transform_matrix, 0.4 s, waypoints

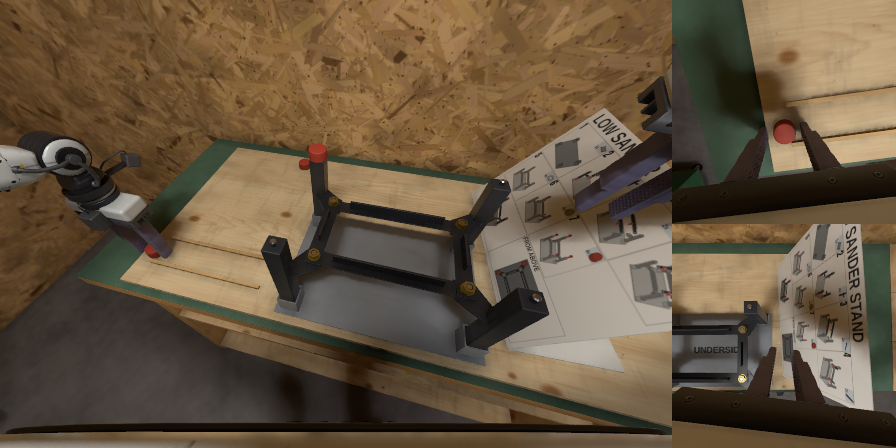R 367 -340 284, 23 -7 -97, -38 -92 -2, 27. L 471 430 26, 0 0 -100, -24 -97 0, 56. Base. Head 0 50. Camera 147 0 504, 64 0 -77, 0 -100 0
right matrix: 0.895 -0.383 0.230 0.367 -0.377 -0.924 -0.071 -0.340 0.240 -0.023 -0.971 0.284; gripper: 0.027
left matrix: 0.971 -0.237 -0.001 0.471 -0.237 -0.971 -0.004 0.430 0.000 0.005 -1.000 0.026; gripper: 0.056
base: 0.000 0.000 0.000
head: 0.001 0.874

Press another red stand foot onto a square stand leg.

left gripper: 0.026
